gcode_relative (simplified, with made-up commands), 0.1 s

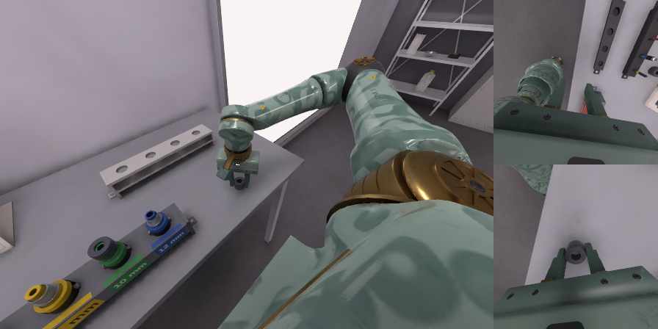R 388 -272 899, 1 0 -100, 80 60 1, 35. L 308 399 1053, 0 0 -100, 100 -6 0, 35. Base. Head -46 46. Camera 149 -58 1310, 49 -50 -72, -72 -70 0

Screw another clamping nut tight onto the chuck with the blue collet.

T1 G91 G1 X0.7 Y15.9 Z14.7 A0.3 B-0.7 C0.0 S25.4
